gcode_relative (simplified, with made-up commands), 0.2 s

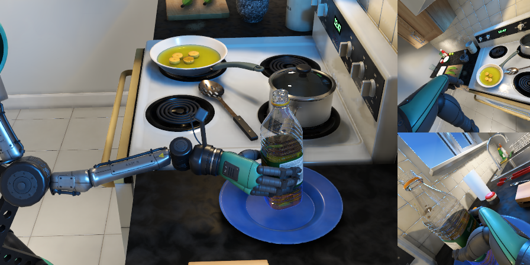R 417 -748 1029, 89 -43 -15, -42 -90 7, 65, tips 13 5 125, 20 85 126, 3 84 126, -13 84 122, -27 84 109. L 467 -10 1388, 0 0 -100, -100 0 0, 96, tips 15 12 123, 21 -106 124, 4 -106 125, -13 -107 122, -28 -104 102. Camera -344 -1245 1712, 59 58 -56, 69 -72 -2

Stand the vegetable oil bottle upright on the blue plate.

T1 G91 G1 X-0.6 Y0.3 Z-5.0 A0.0 B0.0 C0.0 S49.9
